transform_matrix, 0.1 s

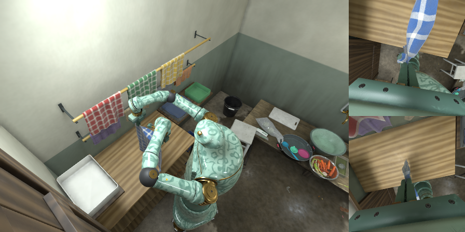R 514 -165 1263, 5 -4 -100, -54 -84 0, 2. L 328 -41 1265, 7 -5 -100, -53 -85 1, 2. Base. Camera 188 573 2275, 7 -64 -76, -99 -16 4
right matrix: 0.843 -0.536 0.050 0.514 -0.535 -0.844 -0.036 -0.165 0.062 0.003 -0.998 1.263; gripper: 0.002
left matrix: 0.843 -0.534 0.067 0.328 -0.532 -0.846 -0.050 -0.041 0.083 0.007 -0.997 1.265; gripper: 0.002
base: 0.000 0.000 0.000

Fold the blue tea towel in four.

right matrix: 0.843 -0.536 0.050 0.506 -0.535 -0.844 -0.036 -0.170 0.062 0.003 -0.998 1.256; gripper: 0.000
left matrix: 0.843 -0.533 0.067 0.320 -0.531 -0.846 -0.050 -0.046 0.083 0.006 -0.997 1.258; gripper: 0.000
